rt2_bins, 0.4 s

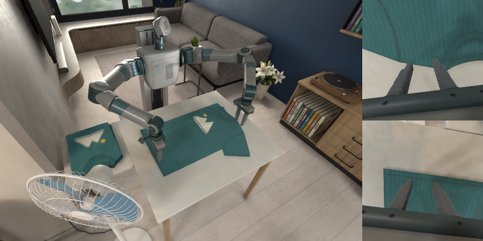R 679 -301 52, -1 0 -100, -100 0 1, 50. L 674 326 52, 0 0 -100, -100 0 0, 50. Base. Camera 1298 -513 968, -62 36 -70, 47 88 3

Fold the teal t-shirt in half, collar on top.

0 131 128 109 129 127 128 156 128 127 109 128 128 128 155 128 128 128
